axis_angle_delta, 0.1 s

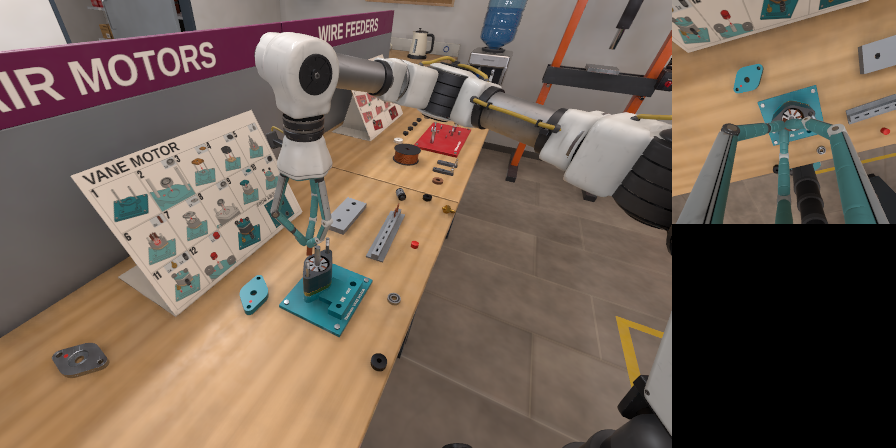R 531 -273 997, 0 0 -100, -94 -33 0, 0, tips 0 -4 199, 7 4 199, -6 3 199. Base. Camera 462 168 1377, 3 -79 -61, -100 -6 4

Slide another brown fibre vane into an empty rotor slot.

position: 0.1 0.0 -2.2; rotation: 0.50 -0.86 0.14 0.3; gripper: 0.0; thumb: 0.0 0.4 -0.2; index: -0.8 -0.3 -0.3; middle: 0.8 -0.4 -0.3
base: 0.0 0.0 0.0
